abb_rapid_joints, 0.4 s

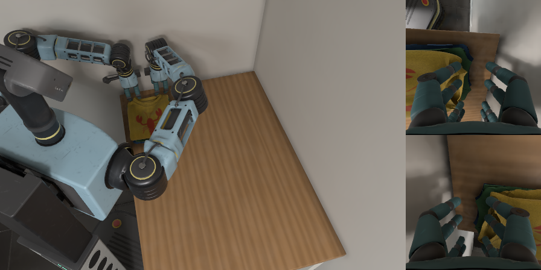R joints 93 4 -106 58 -79 69 12, 572 23 90, 9 13 -99, -76 -64 -16, 42, tips 19 -29 131, 19 29 131, -19 29 131, -19 -30 131. L joints 94 31 -103 98 -98 78 108, 503 106 89, 16 6 -99, 76 64 16, 41, tips 19 29 131, 19 -29 131, -19 -29 131, -19 29 131. Torso joints 667. Base. Camera -197 -494 1033, 53 22 -82, 39 -92 1
T_ROB_R: MoveAbsJ [93.2,4.1,-105.6,58.4,-78.8,69.2,12.4], vmax, fine, tool0;
T_ROB_R: g_MoveTo 42.1;
T_ROB_R: Set_thumb [18.7,-28.9,130.8];
T_ROB_R: Set_index [18.6,29.5,131.2];
T_ROB_R: Set_middle [-18.6,29.3,130.9];
T_ROB_R: Set_ring [-18.6,-29.5,130.9];
T_ROB_L: MoveAbsJ [93.6,31.2,-102.5,98.0,-98.3,78.5,108.1], vmax, fine, tool0;
T_ROB_L: g_MoveTo 41.2;
T_ROB_L: Set_thumb [18.9,28.7,131.1];
T_ROB_L: Set_index [18.6,-28.6,130.9];
T_ROB_L: Set_middle [-18.6,-29.3,131.0];
T_ROB_L: Set_ring [-18.6,29.4,131.1];
Set_torso [667.3];
Set_base [0.0,0.0,0.0];

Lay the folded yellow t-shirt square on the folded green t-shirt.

T_ROB_R: MoveAbsJ [95.8,7.8,-104.8,64.9,-79.8,67.2,15.3], vmax, fine, tool0;
T_ROB_R: g_MoveTo 41.9;
T_ROB_R: Set_thumb [18.9,-29.2,130.6];
T_ROB_R: Set_index [18.6,29.9,130.9];
T_ROB_R: Set_middle [-18.6,29.2,131.0];
T_ROB_R: Set_ring [-18.6,-29.2,130.8];
T_ROB_L: MoveAbsJ [96.2,31.1,-102.0,100.3,-99.0,81.0,110.1], vmax, fine, tool0;
T_ROB_L: g_MoveTo 41.6;
T_ROB_L: Set_thumb [18.9,29.3,131.7];
T_ROB_L: Set_index [18.6,-28.8,130.9];
T_ROB_L: Set_middle [-18.6,-29.8,131.0];
T_ROB_L: Set_ring [-18.6,29.5,131.3];
